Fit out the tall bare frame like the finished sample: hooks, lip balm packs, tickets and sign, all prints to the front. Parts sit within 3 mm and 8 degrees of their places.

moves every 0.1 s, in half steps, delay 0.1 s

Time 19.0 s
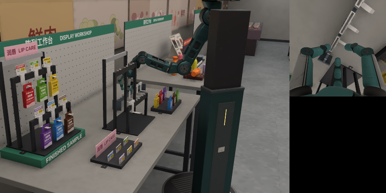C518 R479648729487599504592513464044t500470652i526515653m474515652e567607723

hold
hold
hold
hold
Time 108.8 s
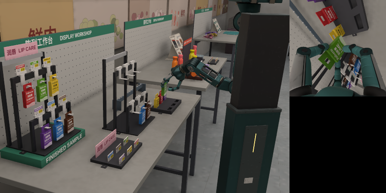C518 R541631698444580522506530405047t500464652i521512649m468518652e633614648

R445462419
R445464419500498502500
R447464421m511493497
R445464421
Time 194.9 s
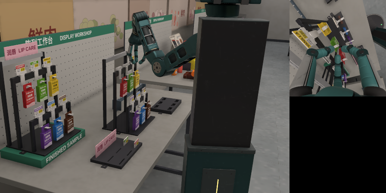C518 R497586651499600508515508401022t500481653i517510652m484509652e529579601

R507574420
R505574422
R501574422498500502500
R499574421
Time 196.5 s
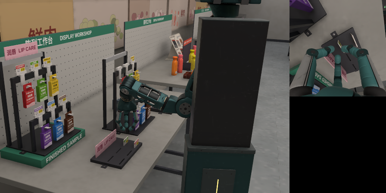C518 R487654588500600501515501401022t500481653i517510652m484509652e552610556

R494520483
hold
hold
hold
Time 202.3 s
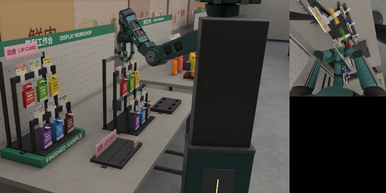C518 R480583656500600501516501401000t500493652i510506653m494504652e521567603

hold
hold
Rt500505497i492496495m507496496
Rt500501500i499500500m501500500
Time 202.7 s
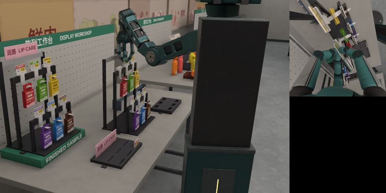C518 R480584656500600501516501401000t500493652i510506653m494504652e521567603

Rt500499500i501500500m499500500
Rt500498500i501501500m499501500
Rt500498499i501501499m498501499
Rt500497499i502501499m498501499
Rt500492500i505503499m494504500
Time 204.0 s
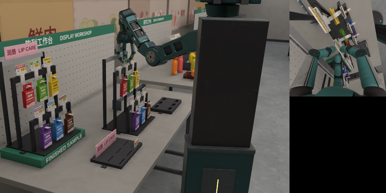C518 R480584657500600501516501401016t500484653i515508653m486508652e521567603

R505468493
R517468478508498501500t500497500
R529478459514496502500
R540506436518496502500
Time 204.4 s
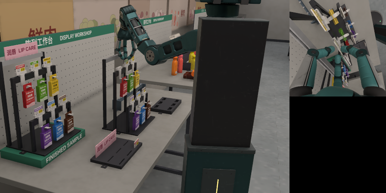C518 R482579655500600504517504401021t500481653i516509653m484509652e520567602

R543534422518496502500
R537558422512498501500
R528572429506500501500
R522582432
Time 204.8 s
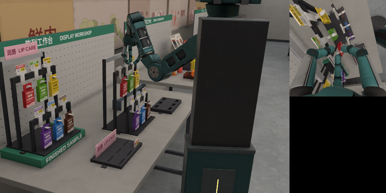C518 R490584640497599516519516403021t500481653i516510653m483510652e525584590

R518584434498502498500
R516582431494502497500
R514580431494502497500
R514578431494502499500
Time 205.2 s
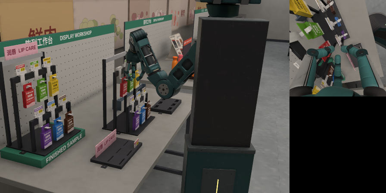C518 R494602625498599516518516403022t500481653i516510653m483510652e535599576

R512578431492502499500
R510580431492502499500
R506582432492500499500
R504584434492500499500
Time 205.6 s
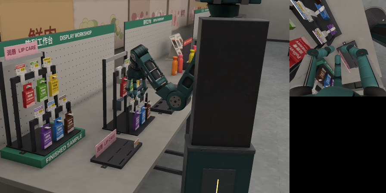C518 R497620609499599511517511402022t500481653i516510653m483510652e546607564

R503586438492502499500
R503586438492502499500
R503584438492500499500
R503582438492500501500
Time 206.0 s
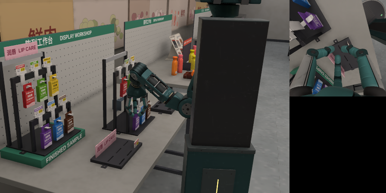C518 R498639595500600506516506401022t500481653i516510653m483510652e557612557

R503578440494502501500
R504562450494502499500
R502542466
R502520484
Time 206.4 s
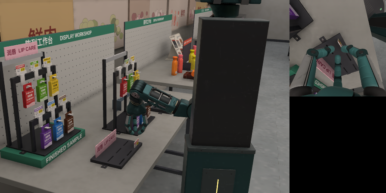C518 R498655582500600501515501401022t500481653i516510653m483510652e564613553

R500506496
R500500500
hold
R500502500
R500518502498498502500
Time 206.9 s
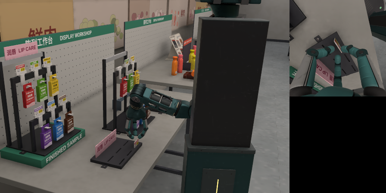C518 R498658580500600500515500401022t500481653i516510653m483510652e565613552

R498532502t500503500i497498500m502499500
R500534502t500506500i495497500m504497500
R500528500
R500516500t500506500i495497500m505497500
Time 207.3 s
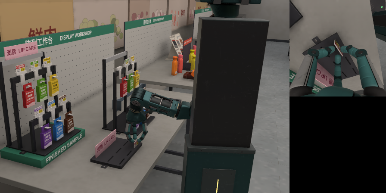C518 R498663580500600499516499401017t500483653i515508653m484509653e566614552

Rt500506500i495497500m505497500
R500500500t500506500i495497500m505497500
Rt500504500i499499500m505497500
Rt500500499m505497499
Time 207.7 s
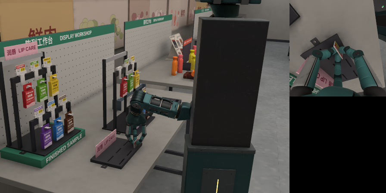C518 R498666580500600499516499401006t500490653i510506654m490506653e566614552

Rm506497499
Rt500506497i491495495m505497496
Rt500511495i486492492m510494493
R500498500t500513494i482490489m513492490
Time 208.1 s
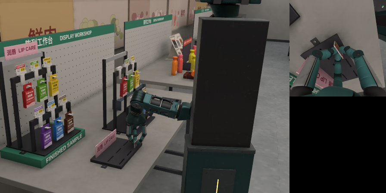C518 R498666580500600499516499401003t500491652i511506654m493504653e566614552

R500486500i483490490
R498470502
R495452511502500500500
R491438523504498498500m512493492
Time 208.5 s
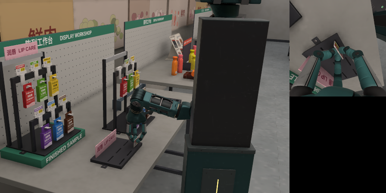C518 R498662580499600499516499401000t500493652i510505653m494504652e566614552

R488422537506496497500
R483412546508494497500
R480408550508494499500
R482408550510494499500
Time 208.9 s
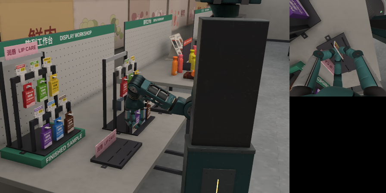C518 R495646588500600504519504402000t500493652i510505653m494504652e559612554

R482408550510494497500
R480408550508494497500
R480408552508494499500
R480410552510494499500
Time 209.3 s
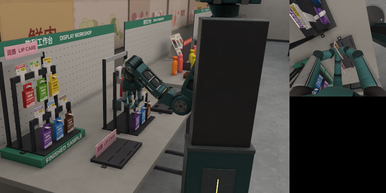C518 R491625599501599511523510403000t500493652i509505653m494504652e546608560

R480410554510494499500
R480410554508494499500
R480412554508496499500
R480412556508496499500
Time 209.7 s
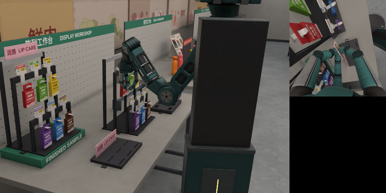C518 R487605611501598517528516405000t500493652i509505653m494504652e533600568

R477412558
R475416558
R473426559496504500500
R471440559488508501500
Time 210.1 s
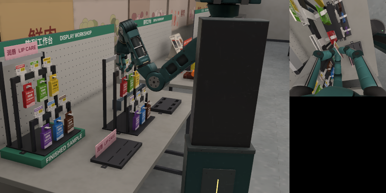C518 R482586624502598521530519406000t500493652i509505653m494504652e520587578

R470462551480514502500
R471484539475518503500
R479500526479516504500
R488506517486512502500i483491490m512494493
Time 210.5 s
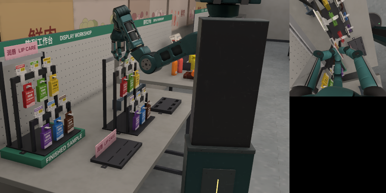C518 R475577634503600506520506402000t500493652i509505653m494504652e514571590

Ri483492490m512494493
R498500500i483492490m512494493
Ri483492490m512494493
R500500500500500500500i483492490m512494493
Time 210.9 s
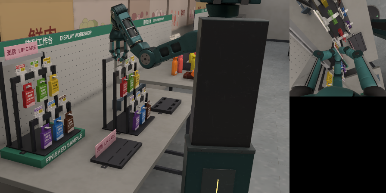C518 R474578636502600500515499401000t500493652i509505653m493504652e513568593

Ri482492490m512494493
Ri482492490m512494493
R500508500502498502500i482492490m512494493
R500516502502496504500i482492490m512494493
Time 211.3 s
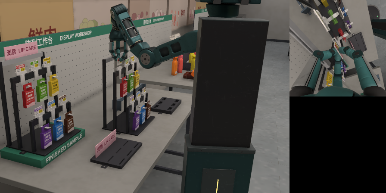C518 R473578636502600500515499401000t500493652i509505653m493504652e513568593

R500518502i482492490m512494493
R500516502t500511494i482492489m512494492
R498514500502500500500i482492489m512494492
R496514500i482492489m512494492
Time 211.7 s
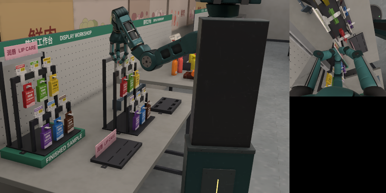C518 R473582637500600500517500401000t500493652i509505653m493504652e515571593

Ri482492489m512494493
Ri482492489m512495493
Ri482492489m512495493
Ri482492489m512495493
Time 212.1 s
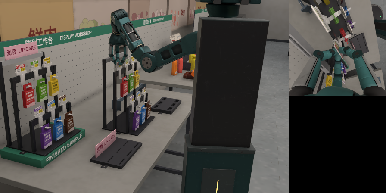C518 R473584637500600501517501401000t500493652i509505653m493504652e515572592

Rt500508496i486494493m509496495
Rt500503499i495498498m503499499
Rt500499500i501500500m499500500
Rt500499500m499501500
Rt500498499i501501499m498501499
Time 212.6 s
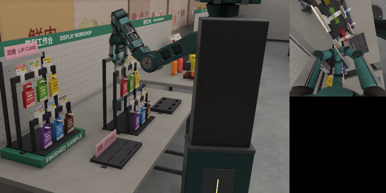C518 R473584637500600501517501401002t500492652i511506654m493504652e515572592

Rt500498499i501501499m498501499
Rt500494500i504502499m495503500
Rt500493500i504502499m494503500
Rt500495501i502501500m496503501
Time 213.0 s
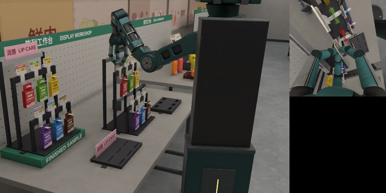C518 R473584637500600501517501401007t500489652i513507653m490506651e515572592

hold
Ri499500500
hold
hold
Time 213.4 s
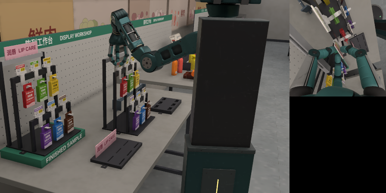C518 R473584637500600501517501401016t500484652i515508653m486508652e515572592

hold
R502484500t500498500i501501500m498501500
R500468496502500500500t500496500i502501500m497502500
R490464481508494499500t500497500
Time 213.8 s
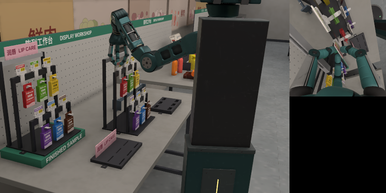C518 R473582637500600501517501401016t500484653i514508653m486508652e515571592

R480474460516490498500
R473494435520488498500
R471518416518490498500
R480546413
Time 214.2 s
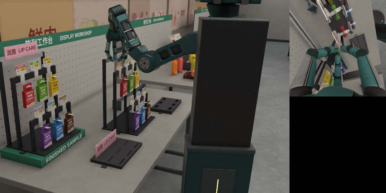C518 R469577629500599511523511403021t500481653i516509653m483510652e511572585

R489568422500500500500
R495580435494502499500
R497586441492504499500
R497588441494504501500
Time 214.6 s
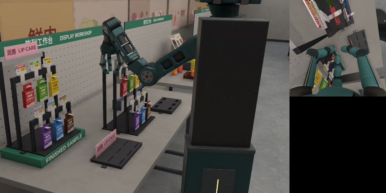C518 R466591611501599514524514404021t500481653i516509653m483510652e514583572

R495588441496502502500
R493588439496502500500
R495590439494502499500
R497590441494504501500
